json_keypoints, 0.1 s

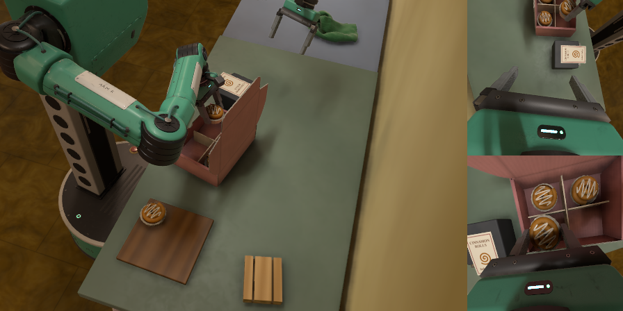R 418 74 103, 37 -2 -93, -8 -100 -1, 64. L 545 336 253, -12 -49 -86, -97 23 0, 110. Base. Camera 861 -762 1113, -24 56 -79, 89 45 4
{"right": {"points": [374.6, 76.8, 214.4, 421.8, 116.2, 103.1, 415.1, 32.1, 102.4]}, "left": {"points": [559.1, 395.2, 356.6, 481.7, 350.9, 253.3, 608.2, 321.1, 253.0]}, "base": [0.0, 0.0, 0.000]}

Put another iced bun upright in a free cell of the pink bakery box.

{"right": {"points": [374.5, 77.2, 209.7, 421.3, 115.5, 97.9, 414.6, 31.7, 98.0]}, "left": {"points": [559.1, 395.2, 356.6, 481.6, 350.9, 253.3, 608.2, 321.2, 253.0]}}
